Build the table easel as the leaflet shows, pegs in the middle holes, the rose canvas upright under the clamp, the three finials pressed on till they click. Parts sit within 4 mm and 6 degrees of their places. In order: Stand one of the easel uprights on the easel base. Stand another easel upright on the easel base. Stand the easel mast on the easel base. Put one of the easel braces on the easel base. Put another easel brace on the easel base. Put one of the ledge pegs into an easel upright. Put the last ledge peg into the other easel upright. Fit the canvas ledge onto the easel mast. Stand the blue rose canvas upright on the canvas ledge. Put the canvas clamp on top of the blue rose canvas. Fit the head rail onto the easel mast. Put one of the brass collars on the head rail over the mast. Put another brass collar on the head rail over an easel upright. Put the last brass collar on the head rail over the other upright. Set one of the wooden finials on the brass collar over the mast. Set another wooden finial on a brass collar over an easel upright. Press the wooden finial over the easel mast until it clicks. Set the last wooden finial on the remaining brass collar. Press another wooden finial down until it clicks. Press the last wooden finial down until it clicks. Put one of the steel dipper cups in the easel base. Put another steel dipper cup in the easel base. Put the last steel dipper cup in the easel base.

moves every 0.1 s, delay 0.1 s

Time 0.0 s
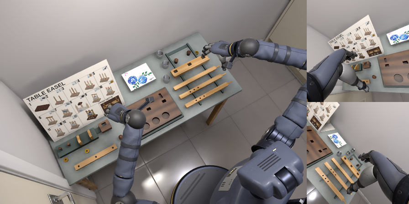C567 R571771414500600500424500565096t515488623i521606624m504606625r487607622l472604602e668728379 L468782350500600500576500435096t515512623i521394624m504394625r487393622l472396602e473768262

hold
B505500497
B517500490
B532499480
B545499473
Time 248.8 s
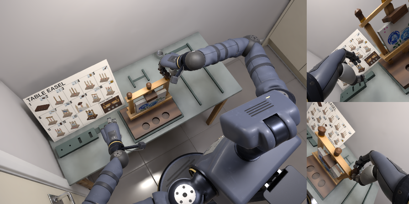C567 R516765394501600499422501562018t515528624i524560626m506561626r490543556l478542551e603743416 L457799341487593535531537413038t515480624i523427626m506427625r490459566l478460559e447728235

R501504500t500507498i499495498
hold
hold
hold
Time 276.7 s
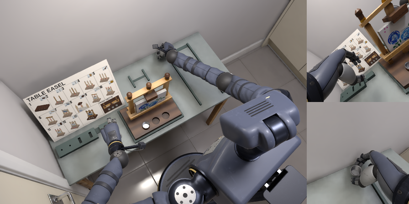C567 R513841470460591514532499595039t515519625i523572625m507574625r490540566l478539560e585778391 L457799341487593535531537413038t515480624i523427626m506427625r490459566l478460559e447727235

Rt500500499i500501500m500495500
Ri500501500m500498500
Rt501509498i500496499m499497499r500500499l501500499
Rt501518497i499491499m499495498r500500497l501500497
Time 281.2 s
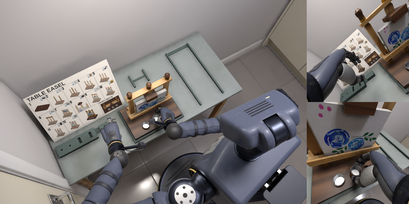C567 R506830366459591509521500598032t515522624i524569625m506569625r490542556l478542551e599800351 L457799341487593535531537413038t515480624i523427626m506427625r490459566l478460559e447727235

R501508500i498489497r500501500
R500508500
R500509500
R500508500
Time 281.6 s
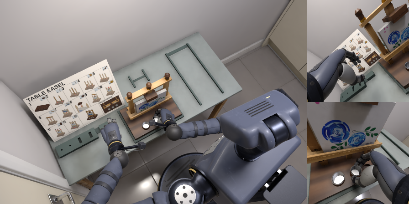C567 R506834366459591509521500598032t515522624i524569625m506569625r490543556l478542551e600800351 L457799341487593535531537413038t515480624i523427626m506427625r490459566l478460559e447727235

R501505500
hold
hold
R500500500
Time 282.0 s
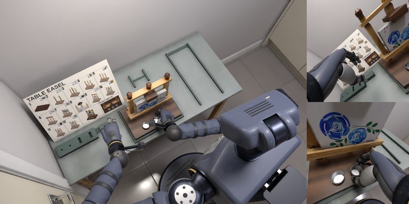C567 R506836365459591509521500598032t515522624i524569625m506569625r490543556l478542551e600801350 L457799341487593535531537413038t515480624i523427626m506427625r490459566l478460559e447727235

Rt502516497i499491498m500494499
Rt501505499i500497499m500498499
Rt500499500i500501500m500501500
Rt500498500i500502500m500502500
Rt500497500i500503500m500504500
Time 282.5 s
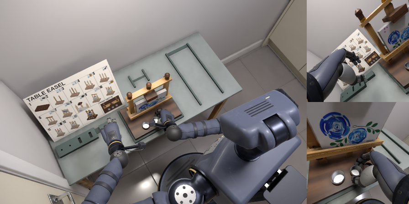C567 R506836365459591509521500598035t515520624i524570625m506570625r490543556l478542551e600801350 L457799341487593535531537413038t515480624i523427626m506427625r490459566l478460559e447727235

Rt500497500i500504500m500505500
Rt500494500i500508500m500509501r500498503l500499504
Rt500496500m500509501r500497504l500499503
Rm500509501r500499505l501498506
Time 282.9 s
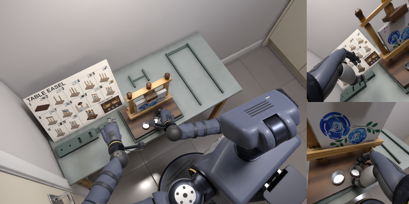C567 R506836365459591509521500598043t515516624i524575625m506575624r490542557l478541552e600801350 L457799341487593535531537413038t515480624i523427626m506427625r490459566l478460559e447727235

Rr500499503l500500503
Rm500505501l500500503
Rr500500502l500500502
Rm500502501r500500502
Rr500500502
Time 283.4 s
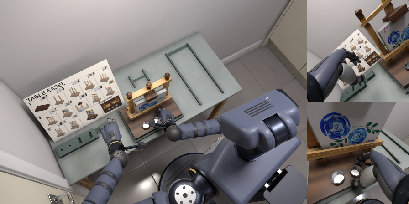C567 R506836365459591509521500598052t515514624i524579625m507582625r490540563l478540558e600801350 L457799341487593535531537413038t515480624i523427626m506427625r490459566l478460559e447727235

Rm499501500r500500502l501500501
R500500500m499500500r500500502
R502492497r500500502
R506483492499500500500t500499500i500502500m500501500l500499501e501500501
R513478486m500499500
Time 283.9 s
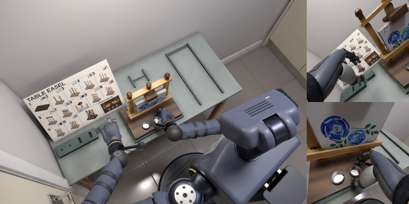C567 R507834364459591509521500598052t515514624i524579625m506582625r490540566l479540559e600801350 L457799341487593535531537413038t515480624i523427626m506427625r490459566l478460559e447727235

R522479485499499500500i500501500
R531485502498498501500
R537491522497498502500e541496520
R537495535496498502500e545491528
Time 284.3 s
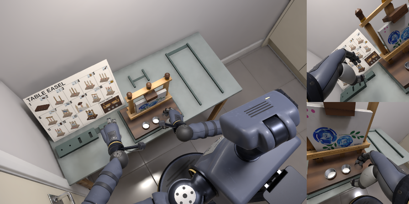C567 R518826363458590506519503598053t515513624i524581625m506581625r490540566l479539560e608801351 L457799341487593535531537413038t515480624i523427626m506427625r490459566l478460559e447727235

R534498540496497501500e544487528
R530501541496497501500e541484528
R527502542497497500500e537481528
R524503544498498500500e532480527
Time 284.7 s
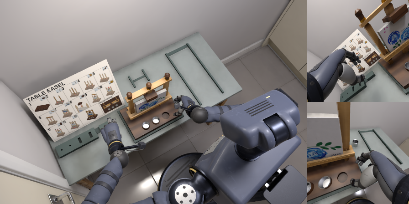C567 R531825378456590499515509598053t515513624i524581625m506581625r490540566l479539560e627796363 L457799341487593535531537413038t515480624i523427626m506427625r490459566l478460559e447727235

R521506546498498499500e526479525
R516508548498498498500e518480524
R511508549499498498500e510483523
R503509549500499497500e500488520
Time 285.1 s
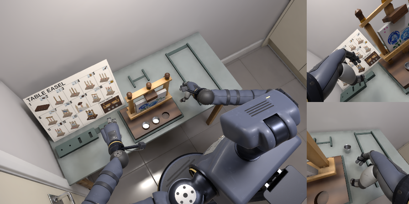C567 R541828400458590494511512599053t515513624i524581625m506581625r490540566l479539560e639786374 L457799341487593535531537413038t515480624i523427626m506427625r490459566l478460559e447727235

R496510548501499496500e488493518
R485509545503499495500e476499516
R475507540505499495500e465504514
R468503531506500495500e459506510
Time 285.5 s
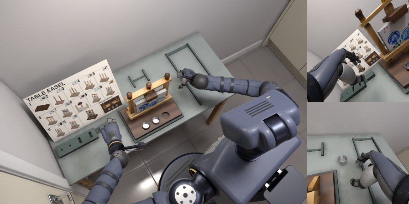C567 R537833421464593495510509599053t515513624i524581625m506581625r490540566l479539560e634783383 L457799341487593535531537413038t515480624i523427626m506427625r490459566l478460559e447727235

R466501521506501496500e458506506
R470500510505501497500
R478499504504500498500
R489499501
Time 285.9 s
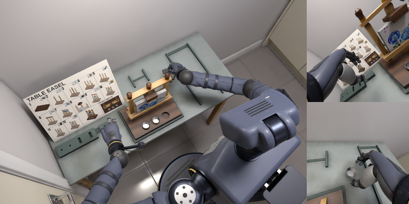C567 R524833430469595503511501599053t515513624i524581625m506581625r490540566l479539560e617785386 L457799341487593535531537413038t515480624i523427626m506427625r490459566l478460559e447727235

hold
R500500500
hold
R500502500 L500500500
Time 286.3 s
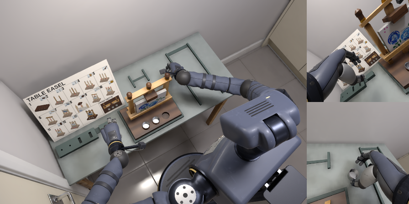C567 R522833430469595504511500599053t515513624i524581625m506581625r490540566l479539560e614786386 L457799341487593535531537413038t515480624i523427626m506427625r490459566l478460559e447727235

R500508499
R500515499
R500518500
R500516500
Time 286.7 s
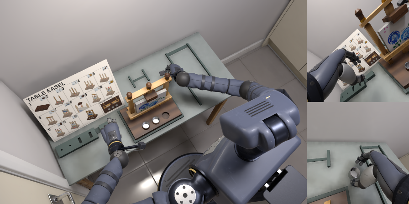C567 R522838430469595503511500599053t515513624i524581625m506581625r490540566l479539560e613787385 L457799341487593535531537413038t515480624i523427626m506427625r490459566l478460559e447727235

R500509500
R500503499
hold
Rt500504500i500496500m501496500
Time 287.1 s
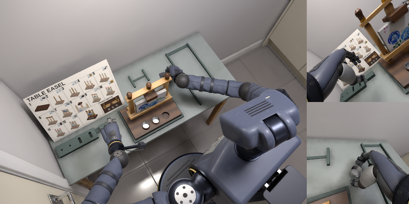C567 R522841430469595504511500599053t515513624i524581625m506581625r490540566l479539560e613788383 L457799341487593535531537413038t515480624i523427626m506427625r490459566l478460559e447727235

Rt500505500i500495500m501495500
Ri500495500m500495500
Rt500504500i500495500m500495500
Rt500504500i500495500m500495500
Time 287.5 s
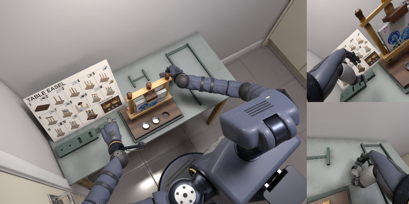C567 R522841430469595504511500599043t515517624i524576625m506576625r490540566l479539560e613788383 L457799341487593535531537413038t515480624i523427626m506427625r490459566l478460559e447727235

Rt500504500i500495500m500495500
Rt500504500i500495500m500495500
Rt500501500i500495500m500495500
Rt500503500i500499500m500499500
Rt501512498i499496499m500496498r500500498l500501498
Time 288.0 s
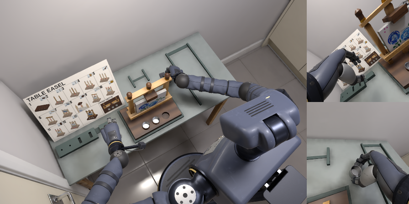C567 R522841430469595504511500599035t515520625i524570626m507570626r490540566l479539560e613788383 L457799341487593535531537413038t515480624i523427626m506427625r490459566l478460559e447727235

Rt502521495i499493498m499493497r500500497l501500497
Rt502522494i498490497m499491496l501500497
Rt502522494i499488497m499489496r500500497l501501497
Rr500500497l501500497
Rm500489497r500500497l500500498
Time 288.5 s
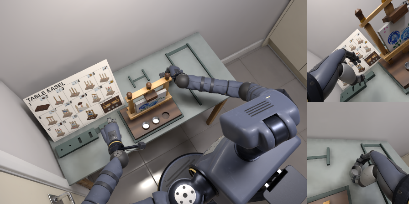C567 R522841430469595504511500599032t515523624i524570625m506570625r490540563l479539557e613788383 L457799341487593535531537413038t515480624i523427626m506427625r490459566l478460559e447727235

Rr500500497l500500498
hold
R501499500r500501497l500501498
R503493500500501501500
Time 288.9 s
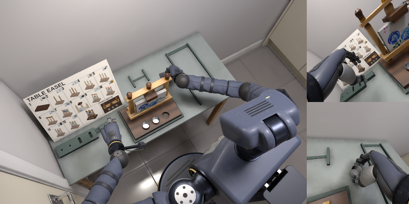C567 R522841430469595504511500599032t515523624i525569625m506570625r490540559l479540554e613788383 L457799341487593535531537413038t515480624i523427626m506427625r490459566l478460559e447727235

R507487498499502503500
R519487491498503507500t501521494r499501499l500501499e528497499
R531490483497504510500
R534491474496504512500
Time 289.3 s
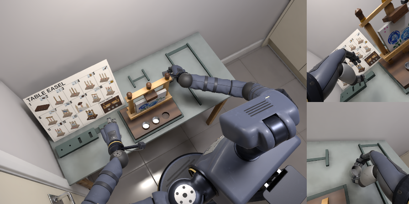C567 R526837428464593503514502599032t515523624i525569625m506570625r490541557l479541552e619787383 L457799341487593535531537413038t515480624i523427626m506427625r490459566l478460559e447727235

R532489466497505513500r500501499l500501499
R525488460498505511500e538498479
R517488455499505508500e527500479
R508488453499504504500
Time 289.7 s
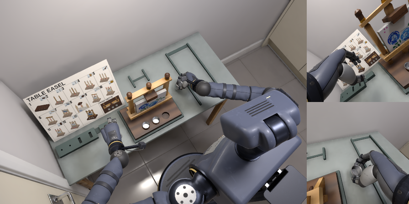C567 R539832413448586502520509598032t514523624i525569625m506570625r490542556l478542551e639786375 L458799341487593535531537413038t515480624i523427626m506427625r490459566l478460559e447727235

R499489452500503501500
R490490452501504499500
R483492453501504496500
R474495457501503492500e456523476
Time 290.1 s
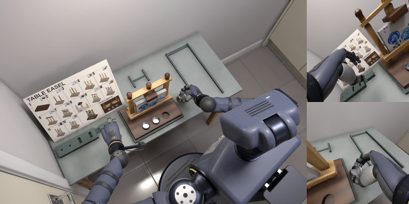C567 R539827393446584506526510596032t514523624i525569625m506570625r490542556l478542551e639791364 L457799341487593535531537413038t515480624i523427626m506427625r490459566l478460559e447727235

R468497462501503489500e444520480
R465501470501504487500e439516481
R465504479501503487500e441509484
R472506488500502490500e454504490
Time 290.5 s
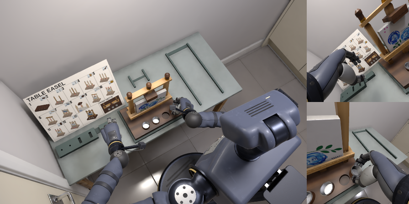C567 R527826376460591510532504595032t514523624i525569625m506570625r490542556l478542551e617800354 L457799341487593535531537413038t515480624i523427626m506427625r490459566l478460559e447727235

R482507495499502493500e470501495
R492505499499501496500
hold
hold
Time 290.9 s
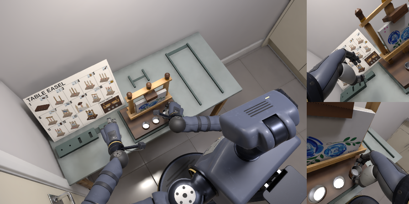C567 R519829373471595511535500594032t514523624i525569625m506570625r490542556l478542551e602801351 L457799341487593535531537413038t515480624i523427626m506427625r490459566l478460559e447727235

hold
R500504500t503521494i497489497r500501500
R500508501499500499500
R501508501
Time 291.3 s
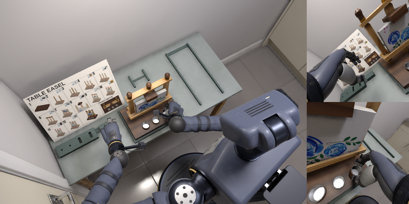C567 R519829373471595511535500594032t514523624i524569625m506570625r490542556l478542551e602801351 L457799341487593535531537413038t515480624i523427626m506427625r490459566l478460559e447727235

R500507500
R500508500
R500509500
R501509500
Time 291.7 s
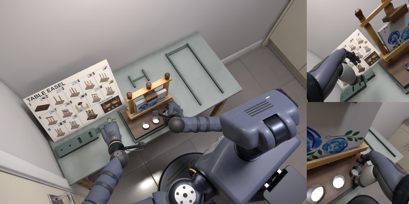C567 R519833373472595510535500594032t515523624i523569625m506569625r490543556l478542551e603801350 L457799341487593535531537413038t515480624i523427626m506427625r490459566l478460559e447727235

R501508500
R500504500
R500501500
hold
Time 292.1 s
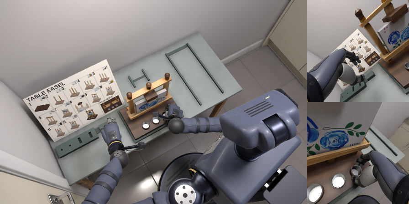C567 R519836373472595510535500594032t515523624i523569625m506569625r490543556l478542551e603801350 L457799341487593535531537413038t515480624i523427626m506427625r490459566l478460559e447727235

Rt501521494
Rt500516496i499492498m500492497
Rt500506499i500497499m500497499
Rt500499500i500501500m500501500
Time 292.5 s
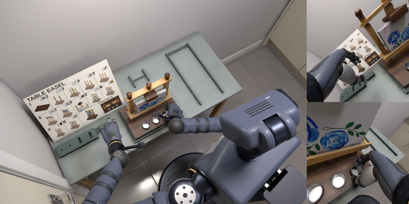C567 R519836373472595510535500594032t515522624i523569625m506569625r490543556l478542551e603801350 L457799341487593535531537413038t515480624i523427626m506427625r490459566l478460559e447727235

Rt501498500i500502500m500502500
Rt501497500i500503500m500503500
Rt500497500i500504500m500504500
Rt500494500i500507500m500508500r500498503l501498502
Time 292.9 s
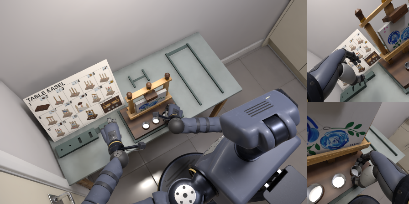C567 R519836373472595510535500594038t515519624i523572625m506572625r490543556l478542551e603801350 L457799341487593535531537413038t515480624i523427626m506427625r490459566l478460559e447727235

R500500500r500498507l500499503
Rt500497500i500504500r500500505l500499504
Rm501502500r500500503l500499503
Rr500500502l501497504
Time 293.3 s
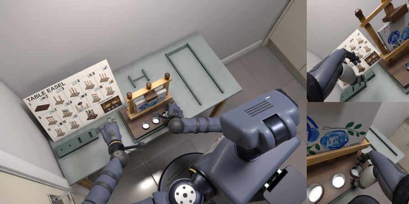C567 R519836373472595510535500594050t515514624i523579625m506579625r490542562l478541554e603801350 L457799341487593535531537413038t515480624i523427626m506427625r490459566l478460559e447727235

Rl501498503
Rr500500502l501500504
Rr500500502l500500502
Rl500500501
Rr500499501
